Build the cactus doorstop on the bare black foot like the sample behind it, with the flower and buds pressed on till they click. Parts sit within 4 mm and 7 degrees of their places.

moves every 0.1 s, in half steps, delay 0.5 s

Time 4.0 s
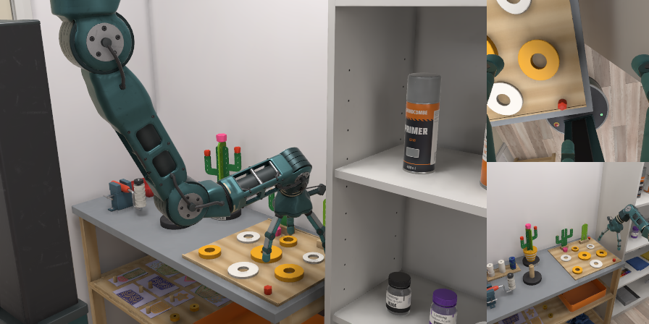C517 R527653559505600504505504400148t500416653i573542653m427542653e468601507

hold
B501500504
B504500514
B509500528
R500500503 B513500542
R500502506 B517501554
B519501563
B522501569
R499500501 B523502574
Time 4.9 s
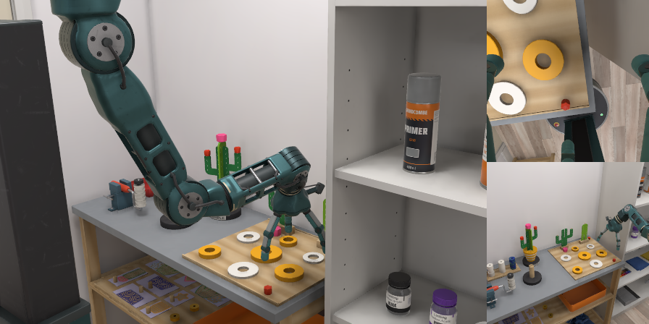C517 R526653562505600505507504400148t500416653i573542653m427542653e468601508

B524502577
B523502575
B523502571
B521501566
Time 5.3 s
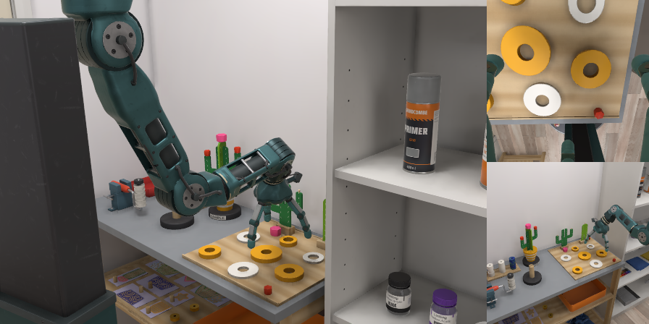C517 R515653584504600505523504403148t500416653i573542653m427542653e466601519

B518501556
R500498497 B514501547
B510501534
B506501520
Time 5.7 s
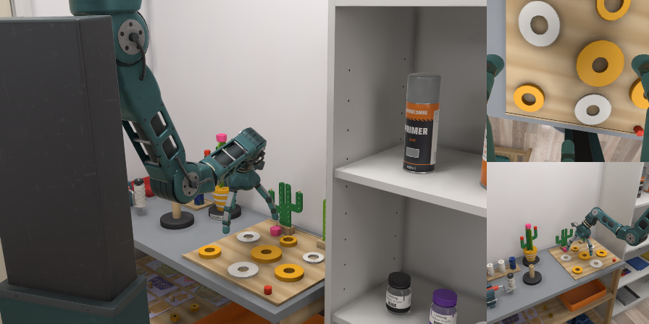C517 R494653610503600506545504411148t500416653i573542653m427542653e461601536

R503498497
hold
hold
hold
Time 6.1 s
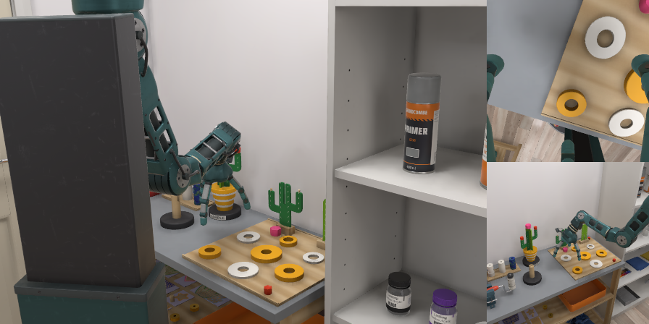C517 R476653625502600506558504419148t500416653i573542653m427542653e455601547

hold
hold
R517496499504504504500t500504500i497498500m503498500
R538488497510510507500t500509500i492495500m508495500
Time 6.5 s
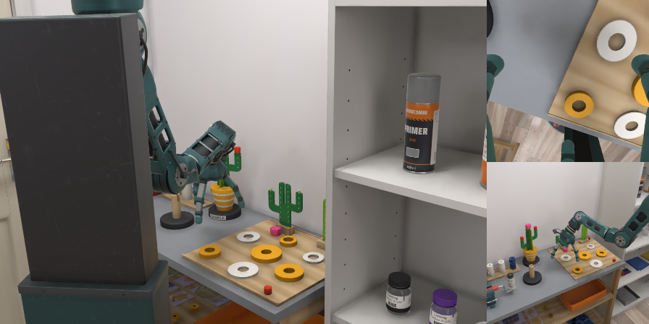C517 R473653626502600507560504420148t500416653i573542653m427542653e454601549

R563482493516516509500t500512500i490494500m510494500
R582478491519520512500t500510500i491495500m509495500
R589476492520524513500t500507500i491495500m509495500
R589476492523524513500t500505500i491495500m509495500
